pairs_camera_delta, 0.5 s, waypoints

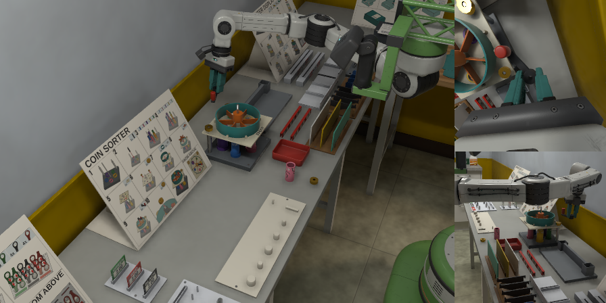R -38 -227 1783, -13 86 49, -75 -40 52, 23. Base. Camera 1098, -1 -78 -62

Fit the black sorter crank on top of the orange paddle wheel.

position x=+16 y=-5 z=-50 rotation rx=-0.2 ry=-26.7 rz=-21.4 grip=-10 | base forward=+0 left=+0 turn_left=+0.0
